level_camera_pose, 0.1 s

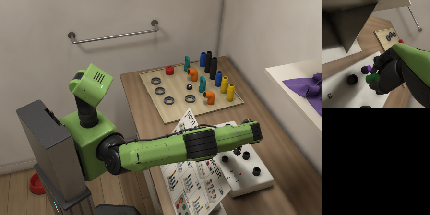R 269 1042 921, 21 96 20, -66 -1 75, 14, tips 15 33 124, 24 62 125, 6 62 125, -10 43 56. Base. Camera 1187, -1 67 75, 100 2 0
R567760480521596520434499575014t500500500i500500500m500500500r500500500 B500500500

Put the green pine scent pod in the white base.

R567761480521596520433499574000t502511497i499494498m500495498
